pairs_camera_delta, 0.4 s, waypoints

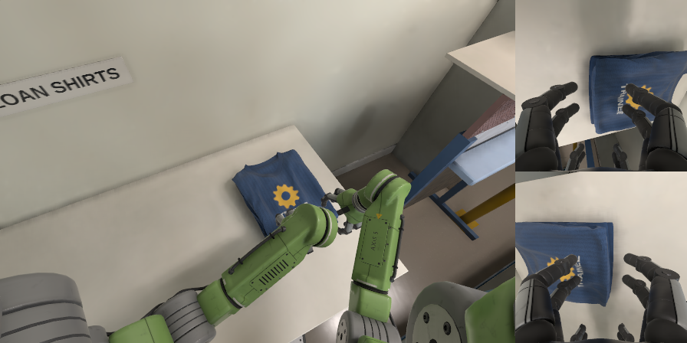R 246 134 784, -17 36 92, 41 87 -27, 67, tips 19 -42 147, 18 41 147, -18 41 147, -18 -41 147. L 98 188 737, -5 31 95, -41 -87 27, 69, tips 18 43 147, 18 -42 147, -18 -42 147, -18 42 147. Base. Head 0 56. Camera 873, 0 -56 -83

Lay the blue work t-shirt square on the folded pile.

R: position x=+28 y=-28 z=-31 rotation rx=+2.8 ry=+1.6 rz=+2.3 grip=+12 thumb thumb_x=+0 thumb_y=-5 thumb_z=+0 index index_x=+0 index_y=+6 index_z=+0 middle middle_x=+0 middle_y=+6 middle_z=+0 ring ring_x=+0 ring_y=-6 ring_z=+0 | L: position x=-43 y=-3 z=-46 rotation rx=+1.9 ry=-1.3 rz=+3.4 grip=+12 thumb thumb_x=+0 thumb_y=+5 thumb_z=+0 index index_x=+0 index_y=-6 index_z=+0 middle middle_x=+0 middle_y=-6 middle_z=+0 ring ring_x=+0 ring_y=+6 ring_z=+0 | base forward=+0 left=+0 turn_left=-0.1 | head pan=-0.1 tilt=+0.0
